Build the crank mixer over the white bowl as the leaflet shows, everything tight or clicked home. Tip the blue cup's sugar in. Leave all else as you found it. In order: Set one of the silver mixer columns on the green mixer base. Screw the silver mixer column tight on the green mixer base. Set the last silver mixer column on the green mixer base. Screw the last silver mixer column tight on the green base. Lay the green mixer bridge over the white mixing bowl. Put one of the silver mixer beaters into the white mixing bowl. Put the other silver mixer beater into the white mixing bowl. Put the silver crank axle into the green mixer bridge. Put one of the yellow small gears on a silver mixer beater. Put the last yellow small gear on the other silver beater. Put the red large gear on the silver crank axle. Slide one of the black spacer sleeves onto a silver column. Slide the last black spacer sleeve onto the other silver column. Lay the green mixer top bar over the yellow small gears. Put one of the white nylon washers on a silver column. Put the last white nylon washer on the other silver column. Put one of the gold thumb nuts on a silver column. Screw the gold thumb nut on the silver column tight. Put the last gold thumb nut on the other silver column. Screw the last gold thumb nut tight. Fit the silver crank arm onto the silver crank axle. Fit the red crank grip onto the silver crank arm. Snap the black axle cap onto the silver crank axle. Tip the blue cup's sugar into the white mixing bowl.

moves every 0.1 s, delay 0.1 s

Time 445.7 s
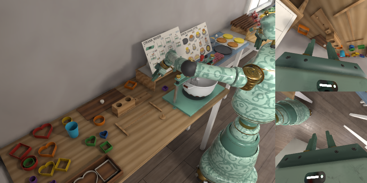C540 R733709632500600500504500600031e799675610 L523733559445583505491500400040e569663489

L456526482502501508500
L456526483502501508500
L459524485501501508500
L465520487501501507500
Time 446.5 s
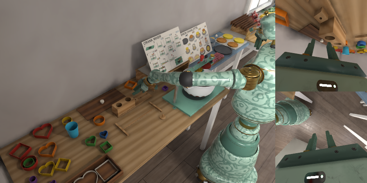C540 R733709632500600500504500600031e799675610 L492751545430571508488499401040e569680490

L501499501
hold
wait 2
L500499501
hold
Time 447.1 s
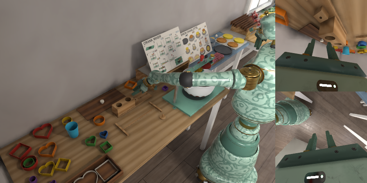C540 R733709632500600500504500600031e799675610 L491752545430571508489500401040e569681490

hold
L501500500
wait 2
L500499500 B500501500
B501506500
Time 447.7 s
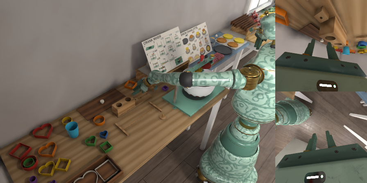C540 R733709632500600500504500600031e799675610 L491752546430571508489500401040e569681490

B501513500
B502520500
B503526500
B503532499
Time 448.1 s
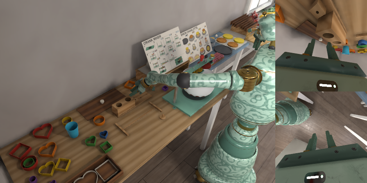C540 R728709628500600500504500600031e794675607 L485752542429570508489500401040e565681487

B504538499
B504543500
B505549500
B506553500
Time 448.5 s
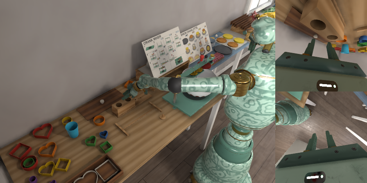C540 R716710619500600499504501600031e781675597 L474752533430570508488500401040e552681477

B506555499
B506558499
B506561500
B506562500
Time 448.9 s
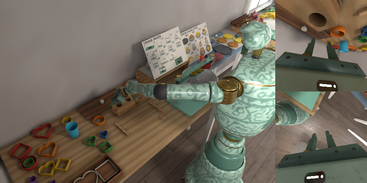C540 R694710602500600500504501600031e762675582 L451752516430570508488500401040e532681463

B506561499
B506561499
B506561500
B506559500
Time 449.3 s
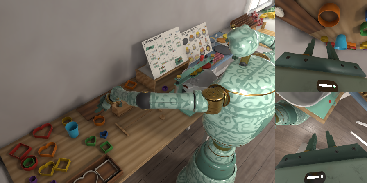C540 R672710586500600500504500600031e740675565 L429752500430570508488500401040e510681446

B506555499
B505553499
B504548500
B504543500
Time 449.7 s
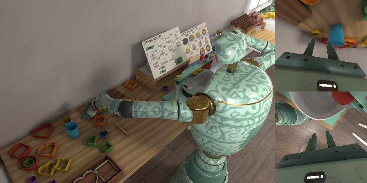C540 R653709570500600500504500600031e720675549 L410752485430571509488500401040e490681431

B504539500
B504533500
B503526500
B502520500
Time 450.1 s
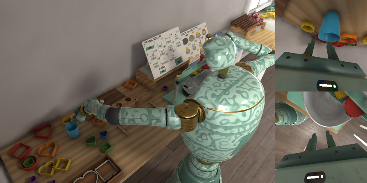C540 R641709561500600500504500600031e706675539 L398752476430571509488500401040e476681420

B501513499
B501506500
hold
hold
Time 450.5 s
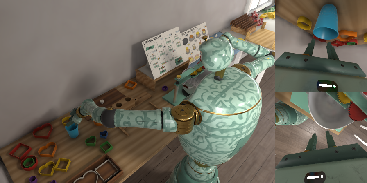C540 R636709558500600500504500600031e702675535 L393752473430571509488500401040e471681417

hold
hold
hold
hold
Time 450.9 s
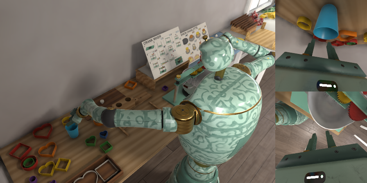C540 R636709558500600500504500600031e701675535 L393752473430571509488500401040e471681417

L499501496500500500540
L498503492500499500540
L497503491500499500540
L497503493500500500525
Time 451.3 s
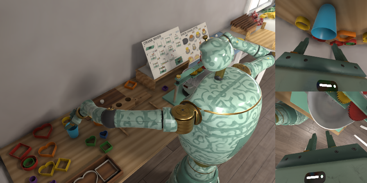C540 R636709558500600500504500600031e701675535 L393752471430571508488500401078e471681416

hold
L500500498
hold
hold
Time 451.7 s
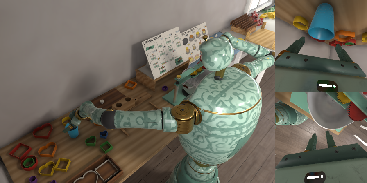C540 R636709558500600500504500600031e701675535 L392753469430571508488500401103e471681415

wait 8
L502505503
L504512506
L503520504
L502525501
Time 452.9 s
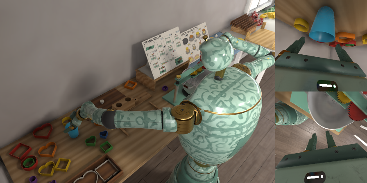C540 R636709558500600500504500600031e701675535 L393755470430571508488500401103e472683417

L501523499
L500517500
L500512500
L501509500
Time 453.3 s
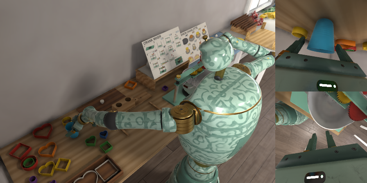C540 R636709558500600500504500600031e701675535 L393765471430571508488500401103e473690421

L500504499
L500501499
hold
L501500500500500500494
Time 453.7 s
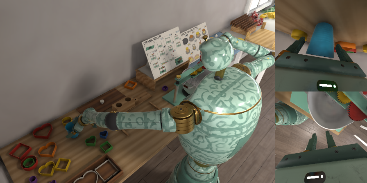C540 R636709558500600500504500600031e701675535 L393768471430571508488500401103e474691422

hold
L500500499500500500494
hold
L500499500500500500494
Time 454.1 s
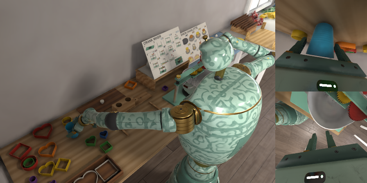C540 R636709558500600500504500600031e701675535 L393769471430571508488500401093e474692422

L500499500
L500499500500500500494
hold
L500499500500500500494
